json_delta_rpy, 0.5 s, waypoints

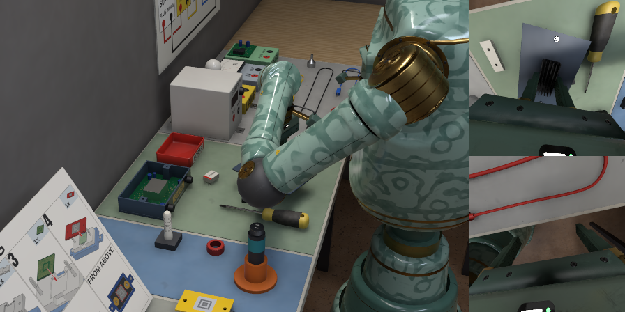R 148 -368 -8, 0 0 -100, 0 -100 0, 110. L 321 -4 69, 1 0 -100, 39 92 1, 31. Base. Camera 56 1288 900, 23 -82 -52, -96 -27 1

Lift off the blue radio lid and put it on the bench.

{"right": {"position": {"x": -0.1, "y": 0.1, "z": 0.0}}, "left": {"position": {"x": -51.3, "y": -8.8, "z": -25.3}, "rotation": {"roll": 0.0, "pitch": 0.5, "yaw": -56.6}, "grip": 0.00}, "base": {"forward": 0.0, "left": -0.1, "turn_left": 0.0}}
